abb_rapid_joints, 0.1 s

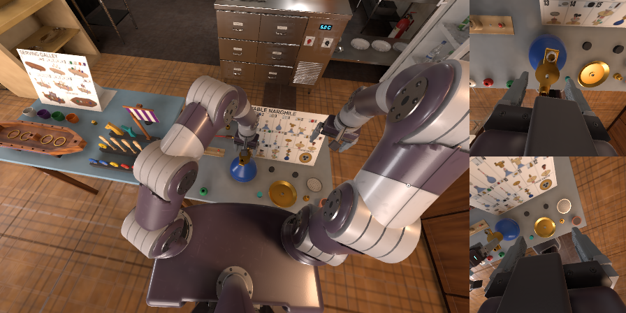R joints 22 1 22 113 0 36 -1, 378 -318 396, 13 -5 -99, -36 -93 0, 94. L joints -30 40 22 86 1 32 13, 432 -31 229, 0 0 -100, -29 -96 1, 76. Torso joints 774. Base. Camera 8 1 933, 49 2 -87, 4 -100 0
T_ROB_R: MoveAbsJ [22.1,1.2,21.8,112.9,0.3,36.0,-1.0], vmax, fine, tool0;
T_ROB_R: g_MoveTo 94.0;
T_ROB_L: MoveAbsJ [-30.4,39.8,22.0,86.2,0.6,31.9,12.9], vmax, fine, tool0;
T_ROB_L: g_MoveTo 75.7;
Set_torso [774.5];
Set_base [0.0,0.0,0.0];

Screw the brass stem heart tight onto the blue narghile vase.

T_ROB_L: MoveAbsJ [-30.4,39.7,22.2,86.2,0.5,31.9,40.0], vmax, fine, tool0;
Set_base [0.2,0.1,0.0];
